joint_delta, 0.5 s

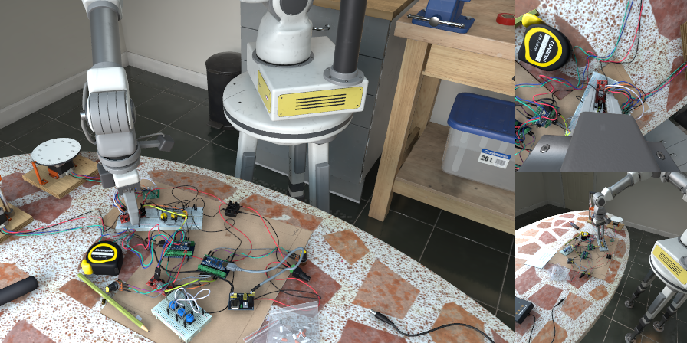R joints -4 70 58 97 -71 65 78, 402 314 26, 2 -12 -99, 19 -97 13, 19. Torso joints 262. Camera 313 984 625, -18 -77 -62, -97 22 1

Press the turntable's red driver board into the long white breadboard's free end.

R484531495443540543447490 T499
